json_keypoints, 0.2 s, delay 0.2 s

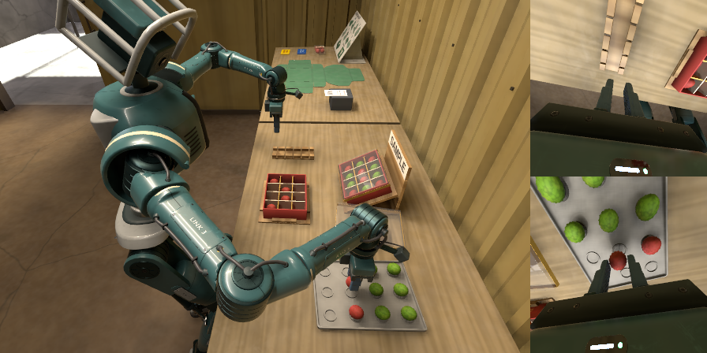R 486 -359 61, -1 0 -100, -26 -97 1, 31. L 419 297 140, -1 -1 -100, -24 -97 1, 20. Base. Camera 224 -758 746, 10 78 -62, 99 -16 -4
{"right": {"points": [487.9, -358.3, 181.1, 492.8, -334.0, 60.9, 479.5, -383.7, 61.3]}, "left": {"points": [419.8, 297.7, 260.1, 414.1, 277.6, 140.3, 423.8, 316.2, 139.9]}, "base": [0.0, 0.0, 0.000]}

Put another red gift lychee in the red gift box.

{"right": {"points": [483.8, -295.6, 230.3, 488.6, -272.2, 110.1, 475.8, -319.9, 110.5]}, "left": {"points": [420.0, 297.8, 259.9, 414.4, 277.7, 140.0, 424.1, 316.3, 139.7]}, "base": [-0.1, 0.2, 0.000]}
